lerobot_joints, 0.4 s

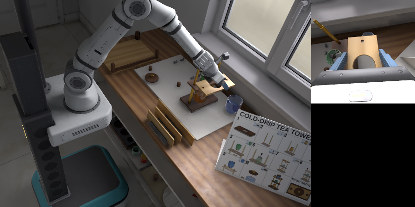R joints 29 27 107 -109 -18 -90, 655 -249 1008, 67 -3 -74, -4 -100 0, 87. Torso joints 501. Base. Camera -242 -906 1884, 44 54 -71, 84 -53 11
{"j1.pos": 28.6, "j2.pos": 27.5, "j3.pos": 107.3, "j4.pos": -109.5, "j5.pos": -18.3, "j6.pos": -89.8, "grip.pos": 80, "t1.pos": 500.9, "forward.pos": 0.0, "left.pos": 0.0, "turn_left.pos": 0.0}

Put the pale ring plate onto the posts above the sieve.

{"j1.pos": 23.1, "j2.pos": 19.5, "j3.pos": 106.0, "j4.pos": -134.6, "j5.pos": -21.2, "j6.pos": -60.6, "grip.pos": 71, "t1.pos": 500.8, "forward.pos": 0.1, "left.pos": 0.0, "turn_left.pos": 0.0}
